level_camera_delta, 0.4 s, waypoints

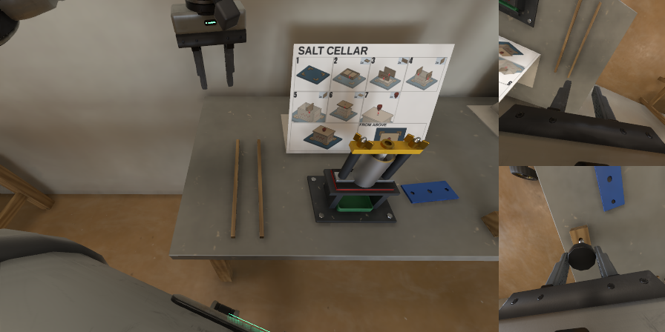R 613 370 208, 0 100 0, 0 0 100, 46. L -64 227 393, 0 100 -1, -98 -1 -21, 40. Base. Head 20 52. Camera 508, 0 79 62, 100 0 0

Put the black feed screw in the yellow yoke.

R398386549500500500490 L500500500 B500500500 E499500
